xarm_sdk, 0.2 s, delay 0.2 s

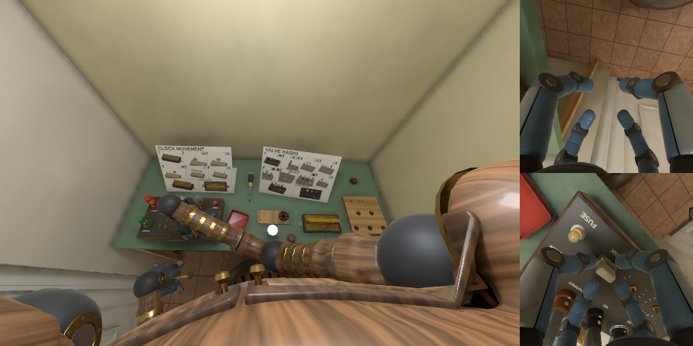R 405 259 123, 3 0 -100, 22 98 1, 45, tips 0 -34 179, 32 0 178, 0 31 178, -31 0 179. L 214 392 34, 15 16 -98, -72 -66 -22, 59, tips 0 40 179, 39 0 179, 0 -39 179, -39 0 179. Base. Camera 100 -10 991, 53 -10 -84, -19 -98 0
right.set_servo_cartesian([405.2, 259.0, 122.8, 179.7, 1.5, 167.2])
right.set_gripper_position(198)
right.move_thumb(0.0, -33.5, 178.7)
right.move_index(31.8, 0.1, 178.2)
right.move_middle(0.0, 31.5, 178.4)
right.move_ring(-31.0, -0.2, 178.7)
left.set_servo_cartesian([213.6, 391.8, 34.5, -167.5, 0.9, -47.4])
left.set_gripper_position(259)
left.move_thumb(0.0, 39.8, 179.0)
left.move_index(39.3, 0.0, 178.7)
left.move_middle(0.0, -39.3, 179.0)
left.move_ring(-39.3, 0.0, 179.0)
base.move(0.0, 0.0, 0.0)

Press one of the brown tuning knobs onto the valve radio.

right.set_servo_cartesian([416.3, 231.3, 159.9, 178.6, 2.0, 167.1])
right.set_gripper_position(191)
right.move_thumb(0.0, -32.2, 178.7)
right.move_index(32.7, 0.2, 178.6)
right.move_middle(0.0, 31.7, 178.4)
right.move_ring(-31.5, -0.2, 178.7)
left.set_gripper_position(260)
left.move_thumb(0.0, 39.9, 179.0)
left.move_index(39.7, 0.0, 179.2)
left.move_middle(0.0, -39.6, 179.1)
left.move_ring(-39.7, 0.0, 179.1)
base.move(-0.1, 0.0, 0.0)
